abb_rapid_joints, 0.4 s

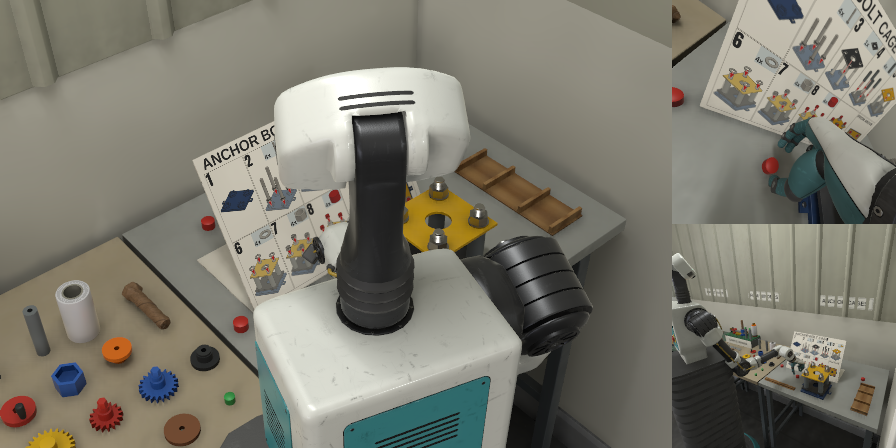R joints 22 -3 72 -4 -58 2, 573 -210 52, 0 -1 -100, 100 -1 0, 43, tips 15 18 124, 24 76 125, 7 76 126, -10 41 66, -21 39 60. Torso joints 456. Base. Camera -539 243 1237, 70 -28 -66, -39 -92 -2
MoveAbsJ [22.1,-2.8,72.5,-4.2,-57.5,1.7], vmax, fine, tool0;
g_MoveTo 42.9;
Set_thumb [14.9,17.8,124.1];
Set_index [23.7,75.6,125.3];
Set_middle [6.6,75.8,125.5];
Set_ring [-10.1,40.6,66.2];
Set_little [-21.2,38.8,59.8];
Set_torso [455.8];
Set_base [0.0,0.0,0.0];

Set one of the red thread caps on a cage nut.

MoveAbsJ [22.3,-2.7,72.0,-3.7,-57.4,1.2], vmax, fine, tool0;
g_MoveTo 43.3;
Set_thumb [15.0,17.9,124.1];
Set_index [24.0,75.6,125.5];
Set_middle [6.6,75.2,125.3];
Set_ring [-10.2,40.7,65.7];
Set_little [-20.9,39.2,59.5];
